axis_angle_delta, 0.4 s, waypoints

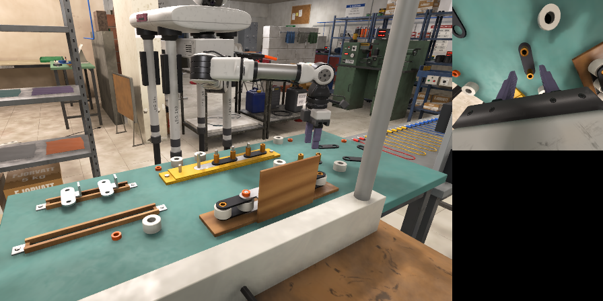R 757 41 77, 0 0 -100, 88 -47 0, 47. Base. Camera 1289 -702 399, -75 54 -38, 58 81 2

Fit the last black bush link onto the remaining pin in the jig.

position: 0.0 0.0 -6.5; rotation: -0.06 0.06 -1.00 0.5
